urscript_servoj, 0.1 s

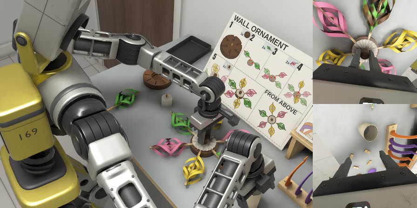R joints -5 68 13 122 -122 98 106, 373 -434 136, 27 -18 -95, 96 13 25, 84. L joints 73 -17 -86 53 -108 87 -11, 431 -149 46, 0 -1 -100, -99 -15 0, 25. Torso joints 384. Base. Camera -127 -742 974, 38 61 -70, 85 -53 0
servoj([-0.0797, 1.1837, 0.2303, 2.1274, -2.1242, 1.7089, 1.8507]) # right
rq_move(60) # right
servoj([1.2668, -0.2954, -1.5033, 0.9321, -1.8931, 1.5172, -0.1962]) # left
rq_move(197) # left
set_torso([0.384])
set_base([0.000, 0.000, 0.0000])

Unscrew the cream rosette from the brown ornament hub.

servoj([-0.0784, 1.1837, 0.2275, 2.1259, -2.1250, 1.7076, 1.8506]) # right
servoj([1.2271, -0.2948, -1.4551, 0.9330, -1.9583, 1.5415, 0.2725]) # left
rq_move(255) # left
